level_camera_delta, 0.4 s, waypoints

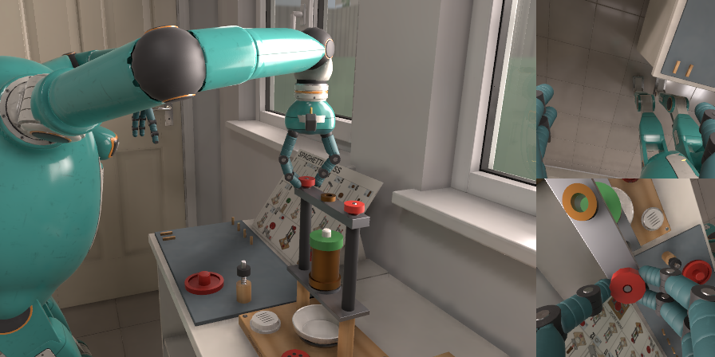R 76 219 795, -1 100 -1, -100 -1 2, 20, tips 0 -19 145, 12 20 147, -12 17 146. L -374 234 1345, 0 100 0, 57 -1 -82, 126, tips 0 75 145, 12 -74 147, -12 -74 147. Base. Camera 521, 0 27 96, 100 -1 0

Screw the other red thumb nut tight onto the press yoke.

R501500495499604499485t500527486i500476490m500479491 L500500499 B500500500
